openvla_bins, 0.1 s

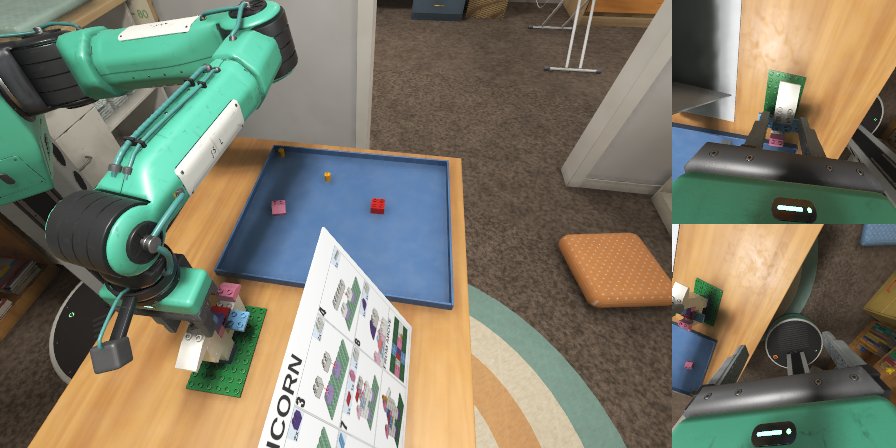R -496 95 328, 3 64 77, -87 39 -29, 110. L -203 141 480, 3 64 77, -99 -8 11, 42. Base. Camera 1398, -3 -64 -77

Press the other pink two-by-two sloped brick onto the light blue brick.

128 128 128 128 128 128 255 129 121 130 127 118 115 106 128 128 128
